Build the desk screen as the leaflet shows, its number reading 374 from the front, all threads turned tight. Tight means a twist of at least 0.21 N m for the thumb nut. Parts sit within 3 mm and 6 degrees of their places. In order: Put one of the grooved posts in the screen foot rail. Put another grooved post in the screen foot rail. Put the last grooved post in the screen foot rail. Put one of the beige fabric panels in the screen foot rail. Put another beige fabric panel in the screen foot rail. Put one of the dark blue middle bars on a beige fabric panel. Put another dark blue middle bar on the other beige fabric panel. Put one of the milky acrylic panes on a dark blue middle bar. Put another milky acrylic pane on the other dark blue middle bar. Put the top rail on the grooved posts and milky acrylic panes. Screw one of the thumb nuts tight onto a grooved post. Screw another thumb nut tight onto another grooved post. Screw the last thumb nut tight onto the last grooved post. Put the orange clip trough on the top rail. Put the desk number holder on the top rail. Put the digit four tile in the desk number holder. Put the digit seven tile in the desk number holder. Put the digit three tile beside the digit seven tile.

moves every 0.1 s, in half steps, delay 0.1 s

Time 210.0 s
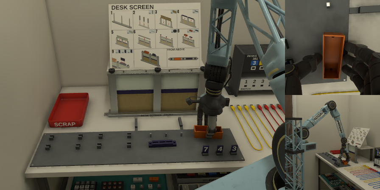C532 R564686480500600505509495599049t500464675i530535678m500536678r470536678e553511432

Rt500504500i500495500m500495500r500495500
hold
Rt500504500i500495500m500495500r500495500
Rt500504500i500495500m500495500r500495500
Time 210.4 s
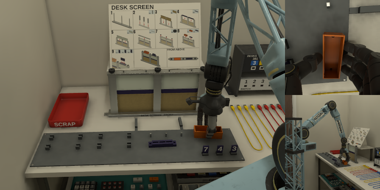C532 R564686480500600505509495599044t500465675i530532678m500533678r470532678e553511432

Rt500500501i500499500m500501500r500501500
Rt500503500i500499500m500499500r500499500
Rt500507498i500497499m500498499r500498499
R500498500t500510497i500496499m500496499r500495499
R500486500
R498470501t500509498i500494499m500495499r500494499
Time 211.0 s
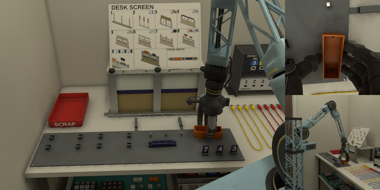C532 R564686480500600505509495599040t500467675i530530678m500531678r470531678e553511432

R492450501
R481436506500498500500
R462424514
R444418521499496498500
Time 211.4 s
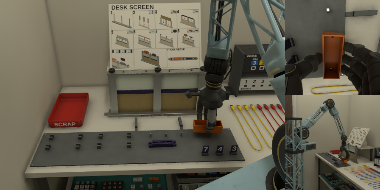C532 R562676481500600506508494600039t500467675i530530678m500530678r470530678e550505426

R429418527
R422422530500496500500
R421428533
R420430536500498500500
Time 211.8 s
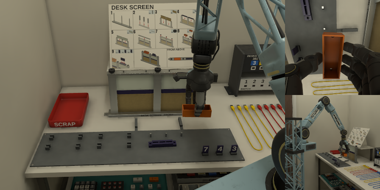C532 R546658487500600506505494600039t500467676i530530678m500530678r470530678e538497412

R415434535500496500500
R414436538500496500500
R416436542500496500500e459502480
R414438544
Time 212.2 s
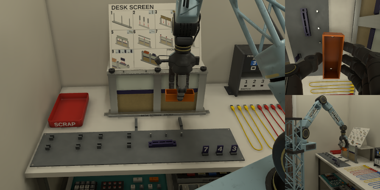C532 R531645493500600505503495600039t500467676i530530678m500530678r470530678e533495407

R412442543500498500500
R415444546500496500500
R417446550
R415450555501496502500
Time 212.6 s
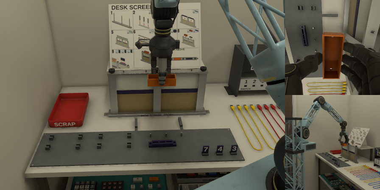C532 R513633502500600505501495600039t500467676i530530678m500530678r470530678e525497405

R416460559
R421472561500496500500
R435492557
R450508551
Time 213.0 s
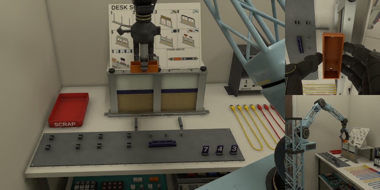C532 R493623516500600505498495600039t500467676i530530678m500530678r470530678e518507412

R469516539
R482516525
R494512511501498502500
hold
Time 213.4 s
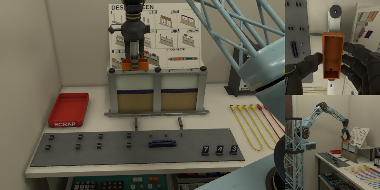C532 R487626523500600505498495600039t500467676i530530678m500530678r470530678e515514417

hold
R500498500503500501500
hold
hold
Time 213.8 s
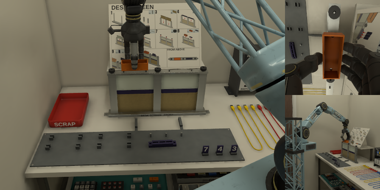C532 R487627523499600505497495600039t500467676i530530678m500530678r470530678e516513417

R502500499
R501502502500502500500
R501506502
R501510502500502500500
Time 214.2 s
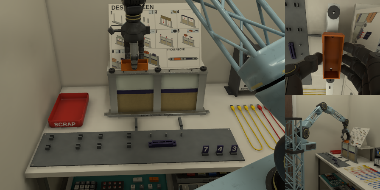C532 R487627523499600506498494600039t500467676i530530678m500530678r470530678e516513416

R500510500
R500510500
R499510498
R500510500
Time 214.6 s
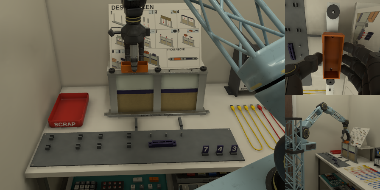C532 R487630523499600506499494600039t500467676i530530678m500530678r470530678e515514417

R500508500
hold
hold
hold
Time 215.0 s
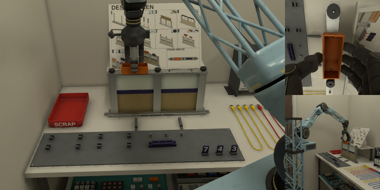C532 R487631523499600506499494600039t500467676i530530678m500530678r470530678e515515418

R502500499t500507498i500496498m500497499r500497499
R500502500t500502500i500498500m500499500r500499500
R500500500t500499500i500501500m500501500r500501500
R500496500
R500478500t500499500i500501500m500501500r500501500
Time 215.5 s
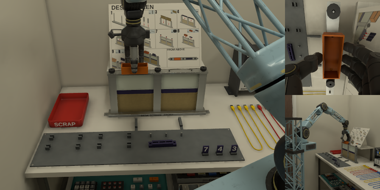C532 R487631523499600506499494600042t500466676i530531678m500531678r470531678e515515418

R501460497t500499500i500501500m500501500r500501500
R503450486t500497500i500503500m500503500r500503500
R507456471t500493500i500507500m500506500r500506500e503466466
R514474446500498500500t500495500
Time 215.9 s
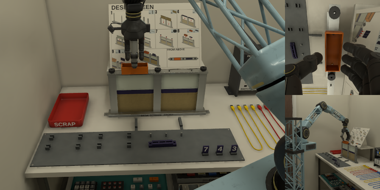C532 R488622521499600506499494600047t500463676i530534679m500534678r470534678e516509413

R520498422
R528520406
R533538402
R535552403499498498500
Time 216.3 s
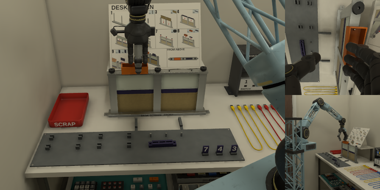C532 R492624505499600506498494600054t500460676i530538679m500538678r470538678e518501404

R536562409
R535570418
R536578424
R536584431
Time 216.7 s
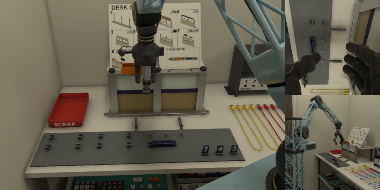C532 R501640485499600506497494600054t500460676i530538679m500538678r470538678e521494397

R538588436500498500500
R540592444e497518523
R538594450e495526535
R536596457498498501500e499532544
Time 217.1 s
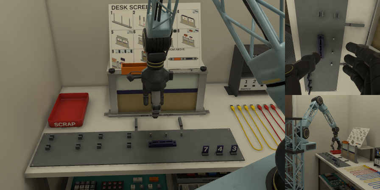C532 R508657474499600507496493600054t500460676i530538679m500538678r470538678e521496400

R534594462e504536552
R531584470e509536553
R524568479e511532547
R518550486e508526536
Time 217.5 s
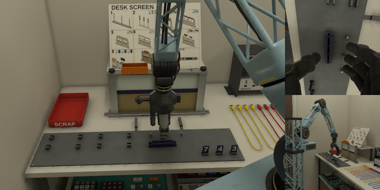C532 R515677467499600506495494600054t500460676i530538679m500538678r470538678e521505412

R511534491e508518525
R504516494e505508513
Re502502504
hold
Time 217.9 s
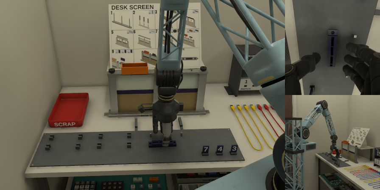C532 R516682466499600506495494600054t500460676i530538679m500538678r470538678e522507415

hold
R500514500t500502500i500497500m500498500r500498500
R500528500t500505500i500494500m500495500r500495500
R500536500t500509500i500491500m500492500r500491500
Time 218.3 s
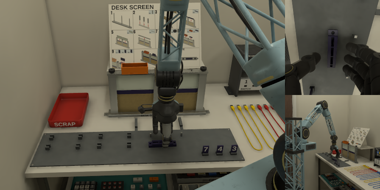C532 R516684465499600506495494600053t500461676i530537679m500537678r470537678e522508416

R500528500t500510500i500494500m500490500r500495500
R502516499t500505500i500494500m500495500r500495500
Rt500505500i500495500m500496500r500495500
Rt500502499i500497499m500499499r500497499
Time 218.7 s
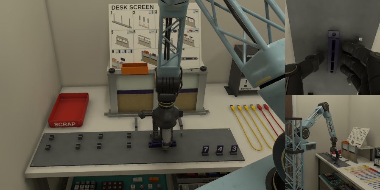C532 R516689465499600506495494600035t500469676i530529679m500528678r470530678e522512420

Rt500506498i500496498m500497499r500496499
Rt500506498i500496499m500497499r500497499
Rt500502501m500498501r500498501
Rt500503502i500497501m500496501r500495501
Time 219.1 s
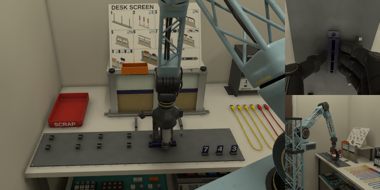C532 R516689466499600506495494600028t500474674i530525677m500526677r470526677e522512420

Ri500497501r500497501
Rt500504501i500496501m500495500r500495500
Rt500505500i500495500m500495500r500495500
Rt500502500i500499500m500499500r500499500
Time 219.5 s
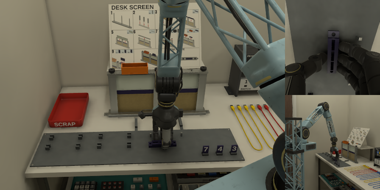C532 R516689466499600506495494600022t500476676i530521678m500522678r470522678e522512420

Rt500505498i500499499m500499499r500498499
Rt500508496i500497498m500497498r500497498
Rt500510496i500495498m500496498r500495498
R500498500
R500486500t500509497i500494499m500495499r500494499
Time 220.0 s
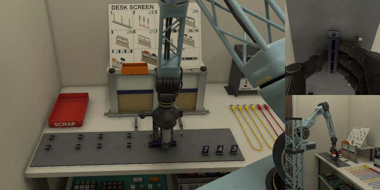C532 R516689465499600506495494600019t500478675i530521678m500521678r470521678e522512420

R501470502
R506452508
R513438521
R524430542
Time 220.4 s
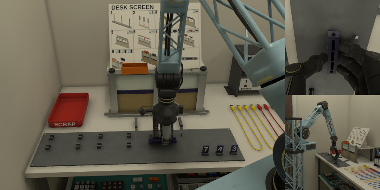C532 R517683466499600506495494600019t500478676i530521678m500521678r470521678e523508416

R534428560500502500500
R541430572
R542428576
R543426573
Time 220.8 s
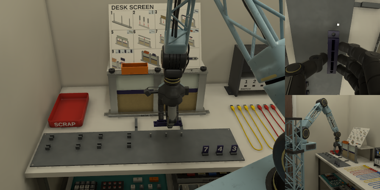C532 R523668477499600506496494600019t500478676i530521678m500521678r470521678e528501412

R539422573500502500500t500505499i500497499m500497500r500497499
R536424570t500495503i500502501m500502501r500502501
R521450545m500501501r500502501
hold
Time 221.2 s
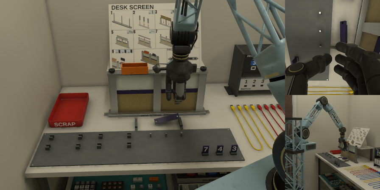C532 R531652492499600506497494600006t500486673i530515677m500516677r470515677e534497411

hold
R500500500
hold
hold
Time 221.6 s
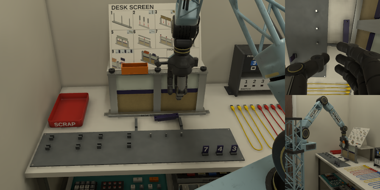C532 R532650494499600506497494600013t500481676i530517678m500518678r470517678e535497411

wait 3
Rt500499500r500501500
Rt500496500i500504500m500504500r500504500
Rt500492500i500508500m500507500r500508500
Rt500489500i500510500m500510500r500510500
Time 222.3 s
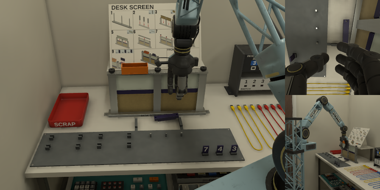C532 R532650495499600506497494600016t500479676i530519678m500519678r470519678e535497411

Rt500488500i500511500m500512500r500512500
Rt500488500i500512500m500512500r500512500
Rt500488500i500512500m500512500r500512500
Rt500487500i500512500m500512500r500512500
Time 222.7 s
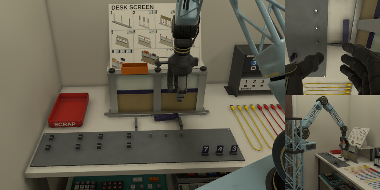C532 R532650495499600506497494600042t500466676i530532678m500532678r470532678e535497411

Rt500487500i500512500m500512500r500512500
Rt500487500i500512500m500512500r500512500
Rt500487500i500512500m500512500r500512500
R497508499t500499500i500499500m500500501r500499500
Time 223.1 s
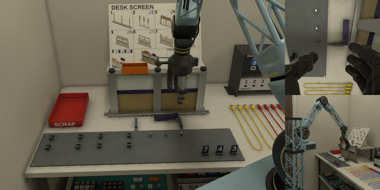C532 R532650495499600506497494600070t500452676i530546678m500546678r470546678e535497411

R493526499t500499500i500499500m500500501r500499500
R489546500498498501500t500498500i500502500m500502500r500502500
R486558502t500493500i500508500m500507500r500508500
R485562500497496499500t500490500i500511500m500510500r500511500
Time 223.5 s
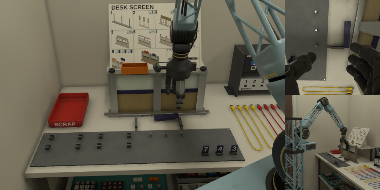C532 R530658495499600505496495600079t500448676i530550678m500550678r470550678e533502416

R482562499t500488500i500512500m500511500r500512500
R483562501t500488500i500512500m500512500r500512500
R485564500500498500500t500487500i500512500m500512500r500512500
R486560502500496500500t500487500i500512500m500512500r500511500
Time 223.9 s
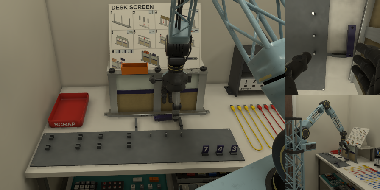C532 R527669495499600504495496600102t500436676i530562678m500562679r470563678e530508421

R490554506t500487500i500511500m500512500r500511500
R495544513t500491499m500508499
R498538516
R499532513
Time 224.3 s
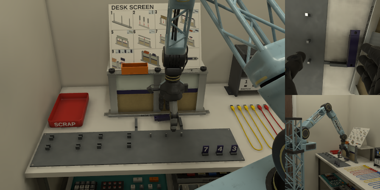C532 R525680496500600504493496600127t500424676i530574679m500575678r470574678e528516427

R499528509
R500522506t500499500
R501520502
R500514500
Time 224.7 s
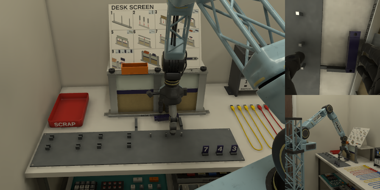C532 R525686498500600504493496600129t500422676i530575679m500575678r470575678e528521431

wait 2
R500500500
hold
Rt500504500i500498500m500496500r500498500
R499500498t500507500i500495500m500493500r500494500
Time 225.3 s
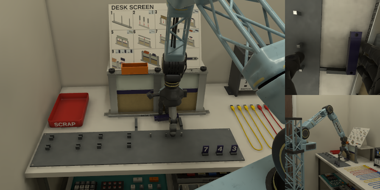C532 R525687498499600504493496600129t500423676i530575679m500575678r470575678e528522432

R500500496t500510500i500491500m500490500r500491500
R500500494497500499500t500510500i500489500m500489500r500489500
R500500496t500508500i500489500m500488500r500489500
R499502498497500499500t500506500i500489500m500488500r500489500
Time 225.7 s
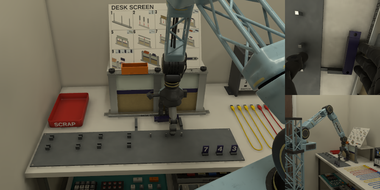C532 R525687498500600503493497600109t500432676i530565678m500564678r470565678e528522432

R500504500498500501500t500506500i500489500m500488500r500489500
R500504500498500501500t500507500i500489500m500488500r500489500
R501504502t500508500i500489500m500488500r500488500
Rt500509500i500488500m500488500r500488500
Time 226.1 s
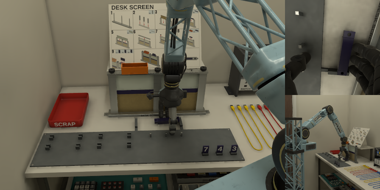C532 R525688497500600502493498600089t500438676i530552678m500550678r470552678e528523432

R501502502t500510500i500488500m500488500r500488500
Rt500510500i500488500m500488500r500488500
R501502502t500510500i500488500m500490500r500488500
Rt500510500i500494500m500495500r500495500
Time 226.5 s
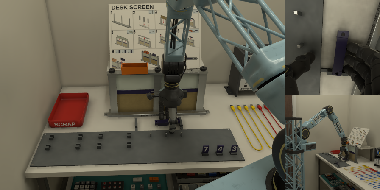C532 R525688498500600502493498600065t500448676i530539678m500537678r470538678e528524433

R499500503t500511500i500495500m500496500r500495500
Rt500512500
R501500502t500501500m500499500r500498500
Rt500503499i500497499m500497500r500497499
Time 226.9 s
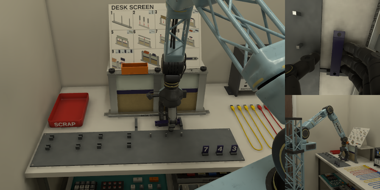C532 R525689498500600502493498600048t500460676i530533678m500532678r470532678e528524433

R501500502t500502500i500499500m500500501r500500499
Rt500505500
R499500503m500501500r500501500
Rt500501500
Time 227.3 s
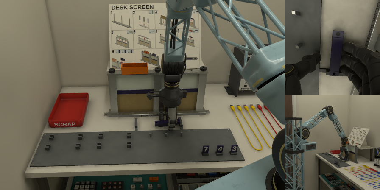C532 R525689499500600502493498600046t500462676i530531678m500532679r470531677e528524433

R501500502t500503499i500498499m500498499r500498500
R501498502t500501500i500500499m500500499r500500501
Ri500499500
R499500503t500504500i500498500m500498500r500499500
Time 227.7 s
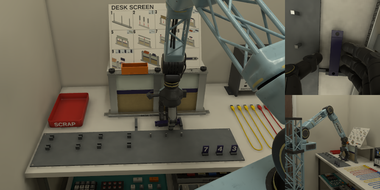C532 R525689499500600502493498600043t500465676i530531678m500531677r470531678e528524433

R499500503t500508499i500496500m500496500r500497499
R502500504t500501500i500501500m500501501r500500499
Rr500501500
R501500502
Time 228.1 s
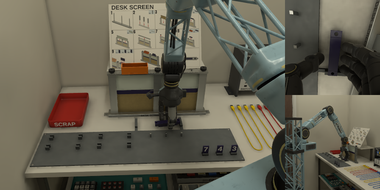C532 R525689500500600502493498600039t500468675i530530678m500530678r470530677e528525433

R499500503
hold
R499498503
hold
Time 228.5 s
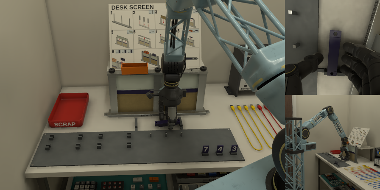C532 R525689500500600502493498600041t500467675i530531678m500531678r470531678e528525433

R501500502
R501500502
R498500505
R491500510502500499500
R486502512504500500500
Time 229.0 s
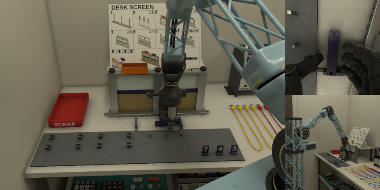C532 R525689501500600502493498600041t500466675i530531678m500531678r470531678e527525433

R477502507507500501500
R472502501507500501500
R471504497506500500500
R473506498504500500500
